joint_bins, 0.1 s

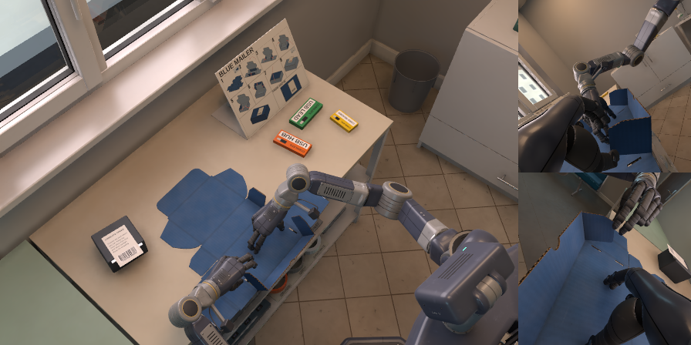R joints 16 72 -60 61 87 -78 -48, 566 -1 15, 1 3 -100, 9 100 3, 96, tips 15 -9 124, 23 103 125, 6 103 125, -10 40 66, -22 39 59. L joints 42 56 -43 71 108 -92 -67, 517 147 80, 4 -56 -83, -5 83 -56, 43, tips 15 -18 124, 24 -76 125, 6 -76 125, -10 -40 66, -21 -39 60. Torso joints 356. Base. Camera 85 558 1458, 38 -41 -83, -72 -69 1

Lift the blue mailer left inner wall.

128 128 128 128 128 128 128 255 128 128 128 128 128 128 128 128 128 128 128 128 128 128 128 138 125 132 129 129 123 125 125 128 128 128 128 128 128 128 128 128 128 128 128 128 128 128 128 128 128 128
